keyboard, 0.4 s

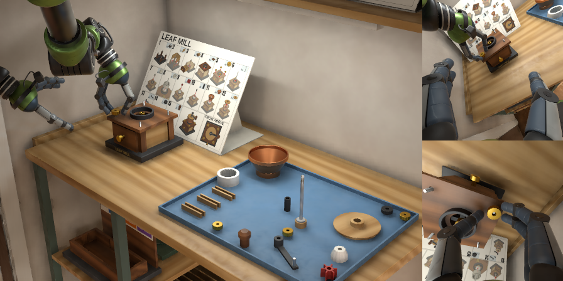R -301 754 1781, -3 100 3, -95 -4 30, 29, tips 0 -24 145, 12 23 146, -12 22 146. L -416 669 1622, 69 46 57, 29 54 -79, 126, tips 0 75 145, 12 -74 147, -12 -74 147. Base. Camera 880, -1 44 90, 100 3 0

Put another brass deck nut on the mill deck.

R> d25 r13 s51 i1 e4 z3 thumb 0 -3 0 middle 0 1 0
